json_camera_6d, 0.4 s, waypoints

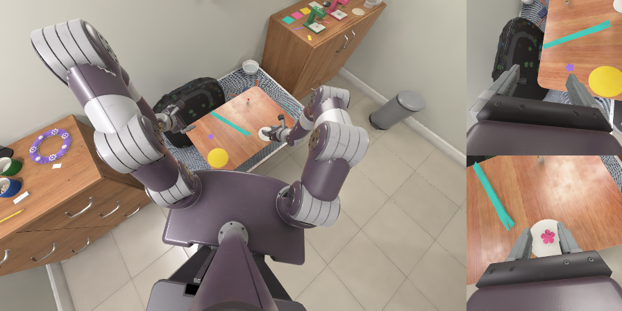R 203 -150 918, -35 -31 88, 87 -46 18, 51. L -221 -177 739, 26 -32 91, 54 83 13, 94. Camera 1102, 0 -36 -93
{"right": {"position": [0.203, -0.150, 0.918], "rotation": [-0.350, -0.831, -0.433, 0.869, -0.460, 0.182], "gripper": 0.051}, "left": {"position": [-0.221, -0.177, 0.739], "rotation": [0.797, -0.460, -0.391, 0.544, 0.829, 0.133], "gripper": 0.094}}

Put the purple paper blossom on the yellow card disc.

{"right": {"position": [0.205, -0.151, 0.908], "rotation": [-0.349, -0.831, -0.432, 0.868, -0.461, 0.185], "gripper": 0.051}, "left": {"position": [-0.221, -0.177, 0.739], "rotation": [0.797, -0.460, -0.391, 0.544, 0.829, 0.134], "gripper": 0.094}}
